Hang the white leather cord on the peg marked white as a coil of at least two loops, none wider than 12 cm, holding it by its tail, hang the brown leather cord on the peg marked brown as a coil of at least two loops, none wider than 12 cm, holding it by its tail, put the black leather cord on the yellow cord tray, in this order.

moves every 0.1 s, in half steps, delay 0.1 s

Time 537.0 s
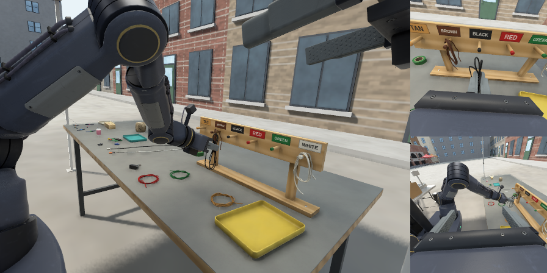C513 R519489311438524575577501564110e492457225 L515551431572537559564500423003e471479336

hold
hold
hold
hold
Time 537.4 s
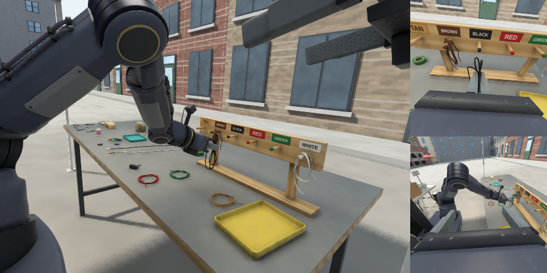C513 R519489311438524575577501564110e492457225 L515551431572537559564500423003e471479336

hold
hold
hold
L506500485496504505500
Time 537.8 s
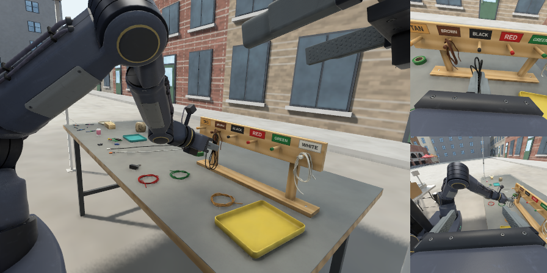C513 R519489311438524575577501564110e492457225 L515551431572537559564500423003e471479336

L516504465493508511500
L527506441491512517500e474468477
L537508423487516523500e463458478
L542510411485520527500
